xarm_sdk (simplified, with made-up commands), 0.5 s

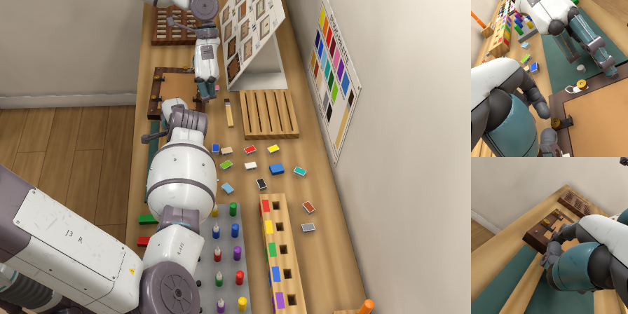R 463 167 12, 2 23 -97, 15 96 23, 0, tips 44 96 117, 40 136 150, 7 50 80. L 583 261 38, -1 -1 -100, 15 99 -1, 6, tips 24 -39 133, 27 -77 136, 9 -54 92. Base. Camera 285 -734 988, 25 60 -76, 94 -34 4
right.set_servo_cartesian([463.5, 166.8, 11.7, 166.5, -0.8, 171.2])
right.set_gripper_position(0)
right.move_thumb(44.3, 95.7, 117.2)
right.move_index(40.1, 135.9, 149.6)
right.move_middle(7.3, 49.6, 80.0)
left.set_servo_cartesian([582.6, 261.3, 38.1, -179.4, -0.3, 171.4])
left.set_gripper_position(46)
left.move_thumb(24.5, -38.7, 133.1)
left.move_index(26.6, -77.1, 135.6)
left.move_middle(9.0, -54.0, 92.4)
base.move(0.0, 0.0, 0.0)

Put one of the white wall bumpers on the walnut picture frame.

right.set_servo_cartesian([462.2, 162.4, -8.2, 171.8, -0.1, 171.4])
right.move_thumb(44.8, 95.6, 117.7)
right.move_index(37.2, 112.1, 156.0)
right.move_middle(7.3, 49.6, 79.9)
left.set_servo_cartesian([590.6, 266.7, 37.6, -178.8, -0.3, 201.9])
left.move_thumb(24.4, -38.8, 133.1)
left.move_index(26.6, -76.6, 135.7)
left.move_middle(9.0, -54.0, 92.6)
base.move(0.0, 0.1, 0.0)
